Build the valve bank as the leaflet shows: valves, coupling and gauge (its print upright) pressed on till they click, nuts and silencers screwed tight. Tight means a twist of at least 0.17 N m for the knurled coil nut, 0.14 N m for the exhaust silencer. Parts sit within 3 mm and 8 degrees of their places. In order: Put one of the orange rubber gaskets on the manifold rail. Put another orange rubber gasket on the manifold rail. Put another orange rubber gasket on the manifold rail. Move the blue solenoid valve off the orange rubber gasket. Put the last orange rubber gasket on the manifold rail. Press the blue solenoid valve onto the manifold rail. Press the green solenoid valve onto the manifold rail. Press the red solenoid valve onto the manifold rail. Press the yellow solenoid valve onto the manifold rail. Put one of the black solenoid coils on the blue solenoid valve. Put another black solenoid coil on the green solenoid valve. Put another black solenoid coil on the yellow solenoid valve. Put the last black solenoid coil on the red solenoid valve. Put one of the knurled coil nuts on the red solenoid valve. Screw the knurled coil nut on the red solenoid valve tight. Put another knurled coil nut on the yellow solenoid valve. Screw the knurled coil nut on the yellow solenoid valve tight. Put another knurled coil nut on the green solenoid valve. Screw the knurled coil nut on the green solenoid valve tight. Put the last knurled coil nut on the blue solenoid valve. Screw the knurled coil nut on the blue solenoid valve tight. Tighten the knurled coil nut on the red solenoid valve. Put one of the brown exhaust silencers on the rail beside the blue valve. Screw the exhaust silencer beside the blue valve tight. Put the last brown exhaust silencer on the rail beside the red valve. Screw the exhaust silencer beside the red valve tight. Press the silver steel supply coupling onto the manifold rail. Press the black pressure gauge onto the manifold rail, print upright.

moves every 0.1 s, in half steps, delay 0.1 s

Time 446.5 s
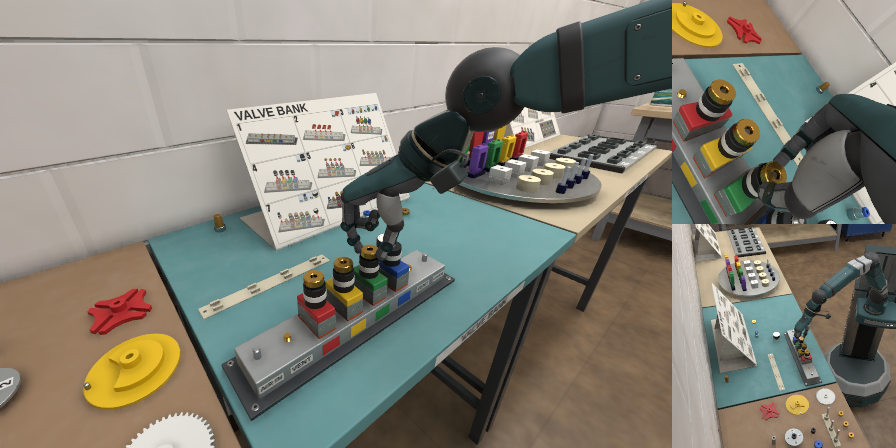C528 R507557343500600500414500551010t515528624i515561625m507544568e608487287

Rm500500497
hold
Rm500500497
hold
hold
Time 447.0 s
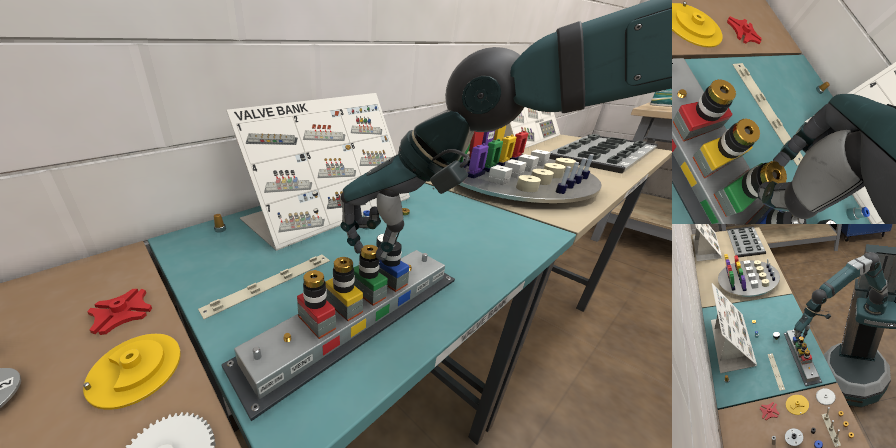C528 R507557343500600500414500551010t515528624i515561625m507544563e608487287

Rm500501499
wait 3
Rt501513497i502488496m500500501
Rt500499500i500501500m500500502
Rt499495500i500505500m500500503
Rt495496500i505503500
R500500500t489500500i510500500m500500502
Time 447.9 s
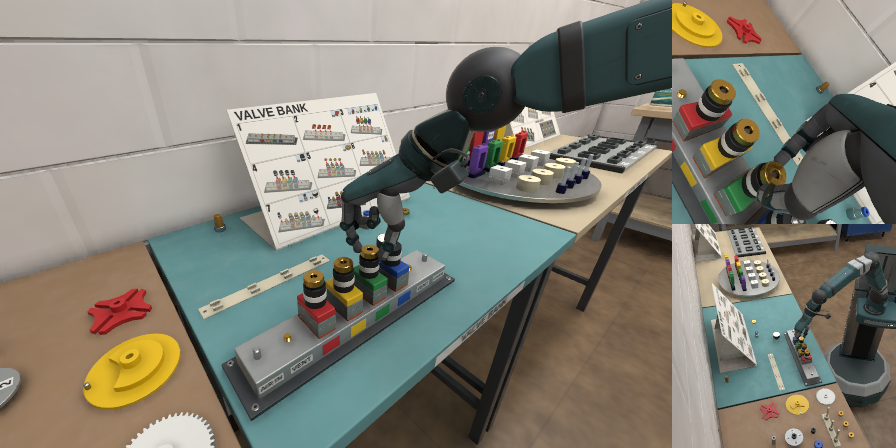C528 R507557343500600500414500551015t513525624i517565625m507545566e608487287

Rt486505500i513495500m500500502
Rt489507500i511493500
Rt497509500i503491499m500500502
Rt507513499i496488497
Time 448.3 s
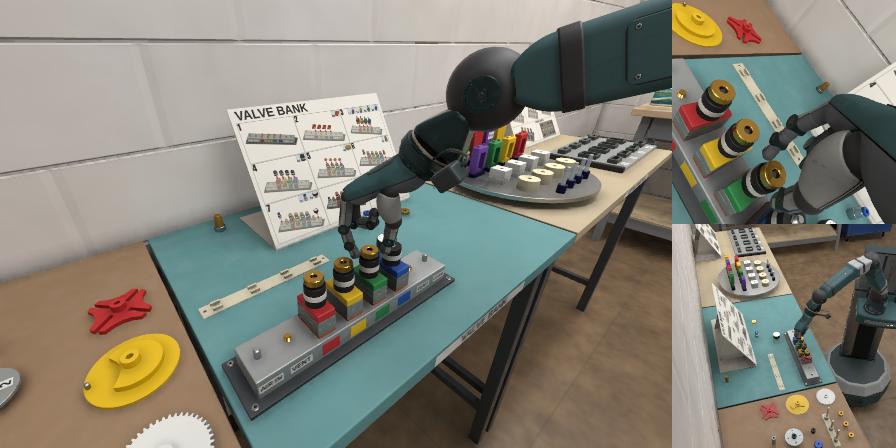C528 R507557343500600500414500551006t500531624i530558625m507545568e608487287

Rt512516498i491485495
Rt514509499i493488496
hold
Rt514509498i495489495m500500501
